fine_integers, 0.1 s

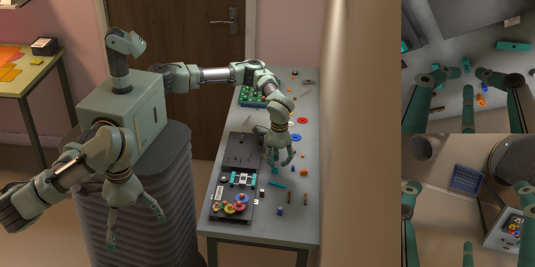R 285 -444 321, 0 0 -100, 0 100 0, 142, tips 0 -82 147, 71 41 147, -71 41 147. L 498 217 56, 1 0 -100, -41 91 0, 26, tips 0 21 147, 18 -10 147, -18 -10 147. Base. Camera 788 -1107 1164, -33 74 -59, 92 38 -4
28512,-44413,32060,-1,-31395,-9,14210,0,-8185,14667,7071,4081,14673,-7072,4081,14673,49782,21709,5581,-6512,30671,22,2586,0,2074,14671,1824,-1029,14677,-1838,-1038,14673,0,0,0

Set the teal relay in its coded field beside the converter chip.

28504,-44406,32060,-2,-31392,0,14210,0,-8180,14669,7068,4079,14675,-7068,4079,14675,49698,21541,4868,-6799,30704,7,2619,0,2016,14621,1866,-1032,14635,-1771,-1047,14626,-3,-13,-3
